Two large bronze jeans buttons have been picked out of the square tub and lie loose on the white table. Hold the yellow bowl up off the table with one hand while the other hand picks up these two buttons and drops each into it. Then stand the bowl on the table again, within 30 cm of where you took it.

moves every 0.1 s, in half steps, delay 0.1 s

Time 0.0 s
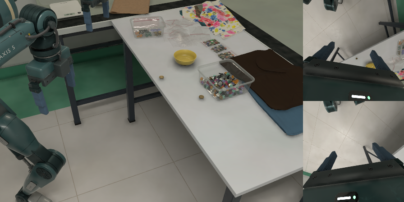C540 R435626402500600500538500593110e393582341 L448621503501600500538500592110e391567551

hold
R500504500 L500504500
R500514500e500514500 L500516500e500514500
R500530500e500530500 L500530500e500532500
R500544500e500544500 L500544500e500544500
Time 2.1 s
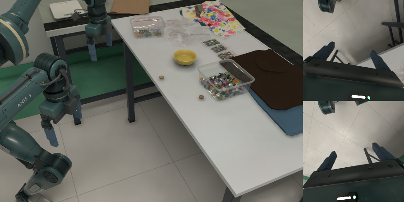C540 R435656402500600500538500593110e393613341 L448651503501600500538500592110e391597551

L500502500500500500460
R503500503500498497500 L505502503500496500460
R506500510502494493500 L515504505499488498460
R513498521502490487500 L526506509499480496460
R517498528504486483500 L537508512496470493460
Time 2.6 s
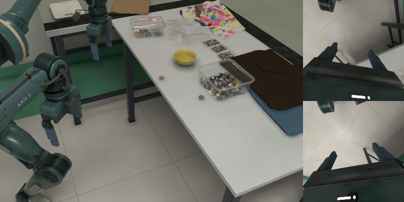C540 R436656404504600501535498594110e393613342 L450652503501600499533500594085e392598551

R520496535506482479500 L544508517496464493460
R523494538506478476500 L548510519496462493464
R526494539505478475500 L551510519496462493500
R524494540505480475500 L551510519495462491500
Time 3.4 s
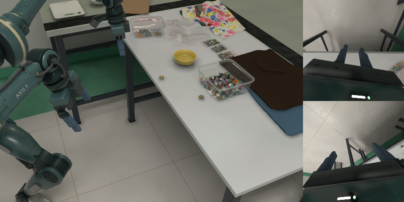C540 R446653420535593514504484599110e395614345 L470655511512599497481505598035e399598548

R523492541505478475500e502500506 L550510520496462490500e518490487
R523492541507480475500 L550508520496462493500
R523492541507480475500 L550510520496462493500
R523492541505478475500 L548510519496462493500
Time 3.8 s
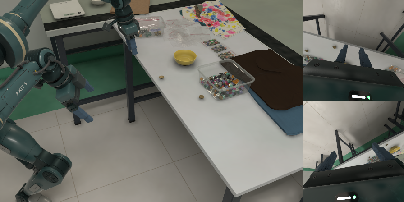C540 R451652428548585523486481597110e396615347 L481657515518598499455510589035e403597545

R523492541505478475500 L548508522496460490500
R523492541506480476500 L548508522496460490500
R521492543507480475500 L550510520496462493500
R520490541506478473500 L548510522496462493500
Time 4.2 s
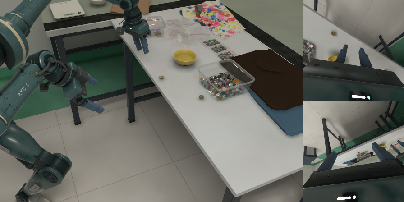C540 R456650437558574534468482593110e397618348 L491659519524597502432516572035e408595542

R520490541506478473500 L548510522496462493500
R520490541506478476500e504510507 L548508522495462491500
R521492543506480476500 L548508522498462491500
R518490542505480475500 L548508522498460491500
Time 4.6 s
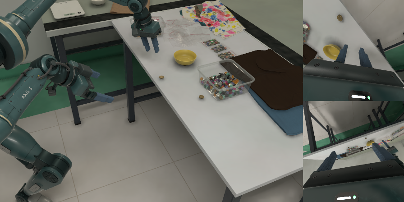C540 R460648445564561546451486586110e398621350 L501661523528596506416521550035e415595536

R518490542506478473500 L548508522496460493500
R520490541507478475500 L548510524496462493500
R519490540506480476500 L547508523498464491500
R514490538504482478500 L544508520498464491500
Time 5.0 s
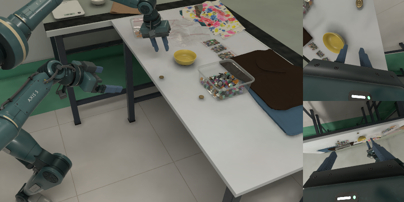C540 R464646454566547559436493577110e400626353 L511663528530595512407527524035e423596529

R512492529504484480500 L539506517496470493500
R510496521504488486500 L527506513498478494500
R505498512 L515502508499486496500
hold
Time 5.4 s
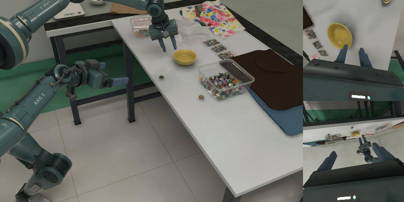C540 R467644460565538566428500570110e400628355 L519664530532593516405531505035e427598525

hold
hold
L505514503
L511528504
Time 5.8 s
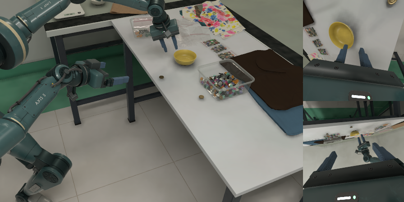C540 R466644460565538566428500570110e400628355 L519664531532593516405532504035e428599524

L515538502
L518540500
L517538501
L513530502500500500500
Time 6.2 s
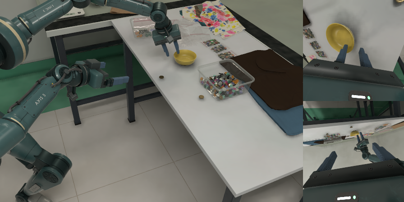C540 R466644460565538566429500570110e400628355 L522672531532593516405532504035e432604522

L507516502
hold
hold
L500500500
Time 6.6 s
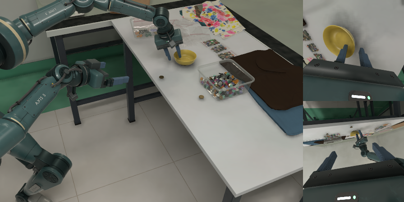C540 R466644460565538566429500570110e400628355 L524675531532593516405532504035e433606521

L500500500500500500464
hold
hold
hold
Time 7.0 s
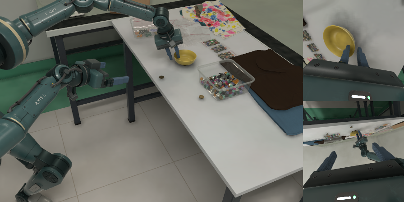C540 R466644460565538566429500570110e400628355 L524675531532593516405532504013e433606521

hold
hold
L500498500
L500480500
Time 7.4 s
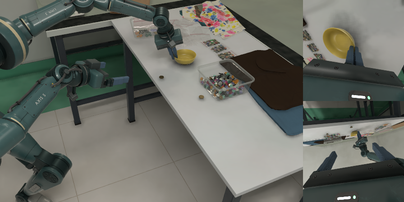C540 R466644460565538566429500570110e400628355 L524675531532593516405532504003e433606521

L500456500
L499426496500502500500
L494410490500508500500
L482420476500520500500e471454512
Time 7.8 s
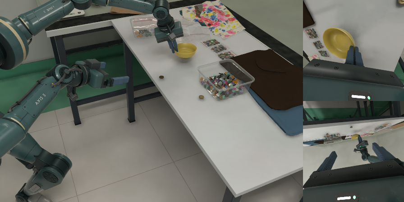C540 R466644460565538566429500570110e400628355 L523662530532593515405532506003e431600521

L468448464500532500500e461456526
L462476456498538501500
L460490455498540501500
L460498455498540501500
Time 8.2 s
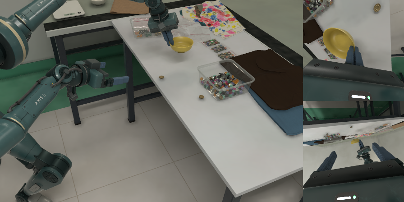C540 R466644460565538566428500570110e400628355 L516654522535593507410532530003e422594528

L462498454500540500500
L460500455500538500500
L459498453498540501500
L458498455498540501500
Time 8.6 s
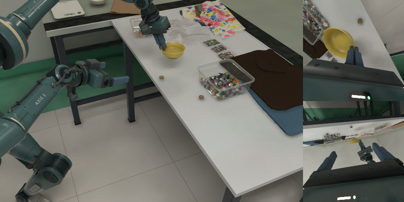C540 R466644460565538566428500570110e400628355 L507654513536593497422532554003e416594535

L459498453498540501500
L460498455500538500500
L460498455500540500500
L459498456498540501500
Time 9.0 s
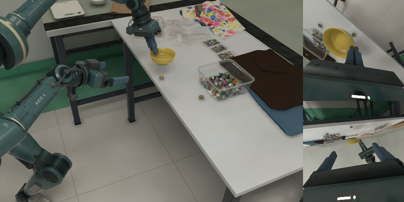C540 R466644460565538566428500570110e400628355 L499653504533593487440532574003e411596540

L458498455498540501500
L458496455498540501500
L458496455500538500500
L456498456500538500500
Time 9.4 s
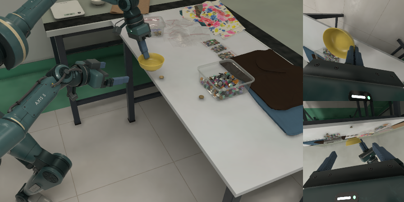C540 R466644460565538566429500570110e400628355 L490653494528593478464532588003e409600543

L455498454500540500500
L451498450498538501500
L450500448498536501500
L459500459500528500500
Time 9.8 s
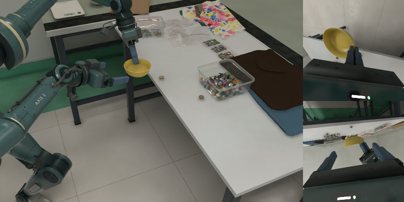C540 R466644460565538566429500570110e400628355 L480653484521593471489531594003e408601545

L471500470500520500500
L484498482
hold
L500500500498500501500
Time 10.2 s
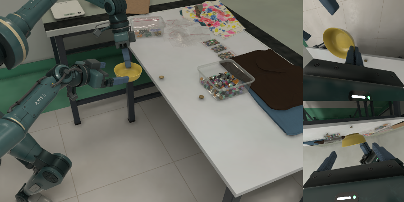C540 R466644460565538566429500570110e400628355 L476653480518594470497531595003e407601545

hold
hold
R509502511
R523508523
